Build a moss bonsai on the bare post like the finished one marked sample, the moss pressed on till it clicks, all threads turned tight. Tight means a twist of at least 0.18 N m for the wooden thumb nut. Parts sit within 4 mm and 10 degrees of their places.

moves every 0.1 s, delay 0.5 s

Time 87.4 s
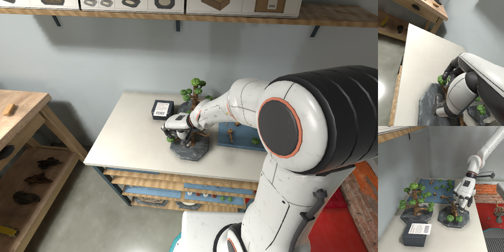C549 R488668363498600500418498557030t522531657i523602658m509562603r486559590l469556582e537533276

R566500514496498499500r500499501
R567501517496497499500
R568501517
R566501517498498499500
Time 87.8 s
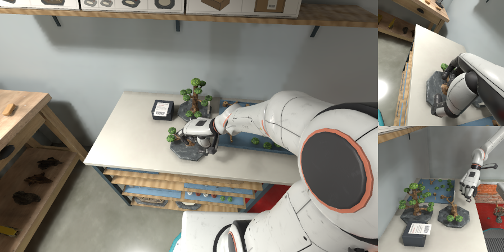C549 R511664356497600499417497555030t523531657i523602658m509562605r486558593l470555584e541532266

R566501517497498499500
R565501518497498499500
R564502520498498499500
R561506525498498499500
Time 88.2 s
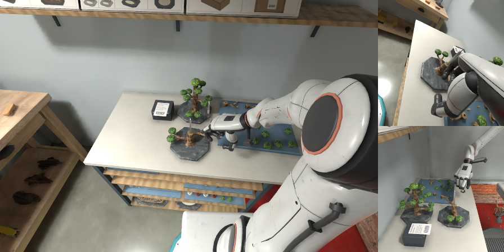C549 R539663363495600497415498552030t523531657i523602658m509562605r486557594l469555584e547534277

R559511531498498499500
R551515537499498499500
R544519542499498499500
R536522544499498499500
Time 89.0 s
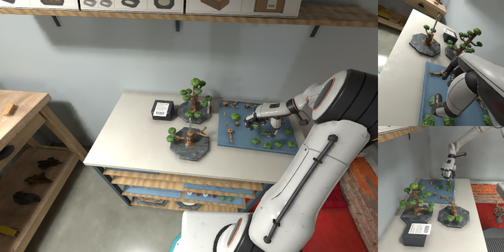C549 R589669387494599491412499547030t523531657i523602658m509562605r486557594l469555584e575555308

R514515529501499499500
R510511521501499499500
R506507513
R503504507
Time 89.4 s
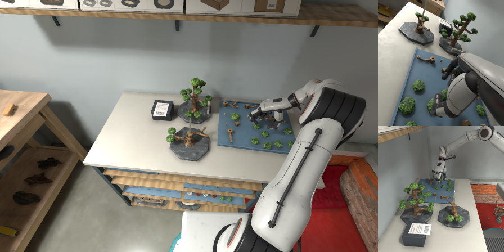C549 R601680407494599488411500545030t523531657i523602658m509562605r486557594l469555584e583576323

hold
R499499500501500500500
R499499499
hold
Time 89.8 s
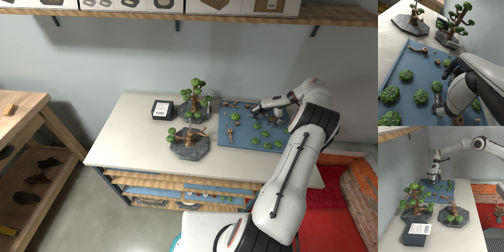C549 R605684415495599488410500544030t523531657i523602658m509562605r486557594l469555584e587592329

hold
hold
hold
R498499499
hold
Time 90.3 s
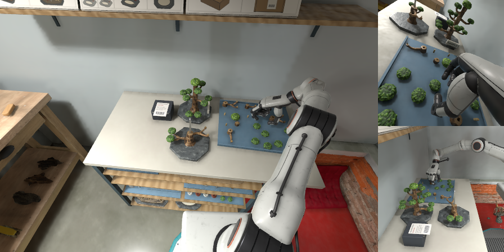C549 R605684416495599489410500544030t523531657i523602658m509562605r486557594l469555584e587593329

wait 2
R494505499
R489512500
R487518500
R490521499
R495518498
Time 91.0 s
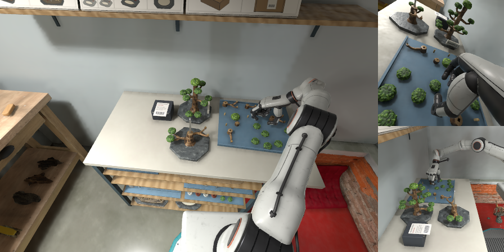C549 R605684416495599489410500544030t523531657i523602658m509562605r486557594l469555584e587593329

R498513499
R499507500
R499505499
R500504499
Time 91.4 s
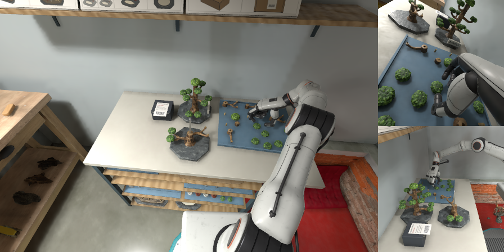C549 R601690416495599489410500544030t523531657i523602658m509562605r486557594l469555584e586594330

Rt499500501
hold
Ri500501501
Rt499503499i500498499
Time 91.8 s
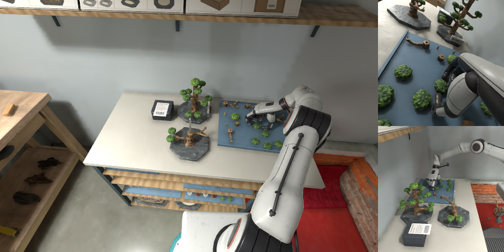C549 R600696416494599489410500544030t524531656i523602658m509562605r486557594l469555584e586595331

Rt500505499i501495499
hold
Ri500496500
Rt500505500i500495500
R499502498t500501500i500499500
Rt500503499i500497499m500500497r500500496l501501497
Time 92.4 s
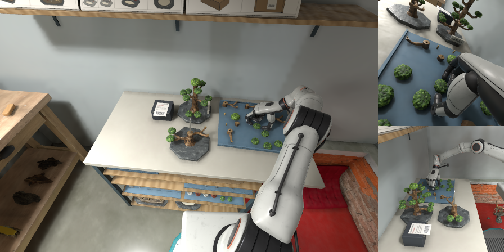C549 R600696416495599489410500544028t524532655i523601657m509562605r486557594l469555584e586596331

Rm500500495l501501496
Rt500504499i500496499r500500496
Rm500500495r500500496l501501496
hold
Rm500500496r500500496l500501497
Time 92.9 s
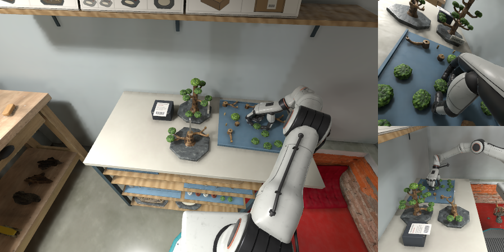C549 R600696416494599489410500544022t524536654i524597656m509562604r486557593l470556584e586596331

Rm500500496r499501496l500501497
R499499498t501505499i501496499m500500496l500501497
R495489497500499500500t501507498i501493498m500501496r499501497l500501497
R489477495500498500500m500501497r500501497l500501497
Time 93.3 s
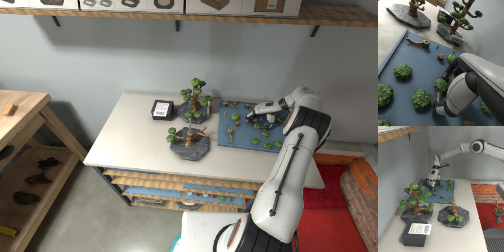C549 R600696416494599489410500544022t524536654i524596656m509562598r486557587l470557578e586596331

R474470490500492499500t501508498i501493498m500501497
R458473484500486500500i501493498m500501497r500502498
R447478481499484500500
R444480480499483500500
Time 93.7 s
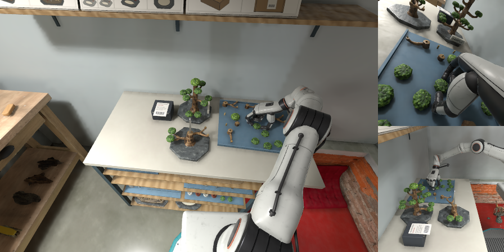C549 R599695416494599489410500544021t524537654i524596656m509562593r486558583l469558575e585594331

R441480479499482500500r500502498l500500499
R440479478498481501500
R440479478498481501500
R440480478498481501500
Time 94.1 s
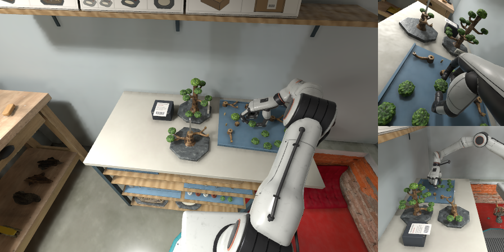C549 R583684410497599489404500528022t524537654i524596656m509563589r486560581l469559573e577579328

R442481478498482501500
R442481478498482501500
R444481479499483501500
R450482481499485501500
